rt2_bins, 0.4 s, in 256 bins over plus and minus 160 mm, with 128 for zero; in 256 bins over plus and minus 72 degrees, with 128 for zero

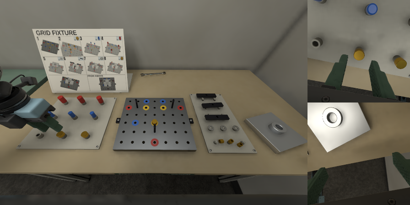R 321 -522 135, 0 1 -100, 0 -100 -1, 110. L 383 347 69, 0 0 -100, -1 -100 0, 38. Base. Head 0 48. Camera 215 0 384, 67 0 -74, 0 -100 0

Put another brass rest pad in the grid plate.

0 128 128 128 128 128 128 0 127 128 124 128 128 128 168 128 128 128 128 128
